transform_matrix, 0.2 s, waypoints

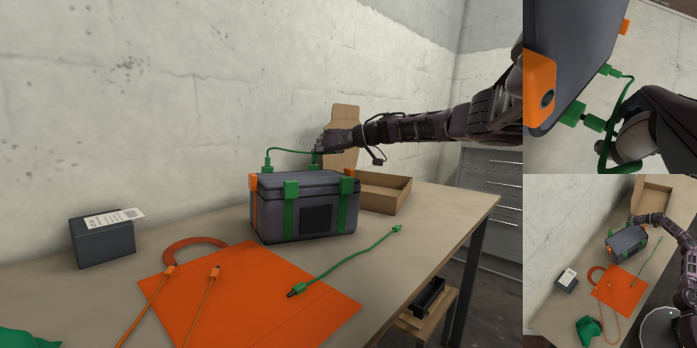R 162 -779 205, 41 -82 -39, 90 43 5, 7, tips 13 28 104, 12 60 105, 6 36 61, -8 34 54, -18 33 49. Base. Camera 282 22 314, 7 -97 -22, -100 -8 1
matrix: -0.121 0.903 0.413 0.162 0.372 0.427 -0.824 -0.779 -0.920 0.053 -0.388 0.205; gripper: 0.007; thumb: 0.013 0.028 0.104; index: 0.012 0.060 0.105; middle: 0.006 0.036 0.061; ring: -0.008 0.034 0.054; little: -0.018 0.033 0.049
base: 0.000 0.000 0.000

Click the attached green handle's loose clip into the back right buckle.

matrix: -0.122 0.903 0.412 0.161 0.365 0.426 -0.828 -0.779 -0.923 0.050 -0.382 0.210; gripper: 0.000; thumb: 0.014 0.034 0.102; index: 0.014 0.049 0.103; little: -0.017 0.033 0.048
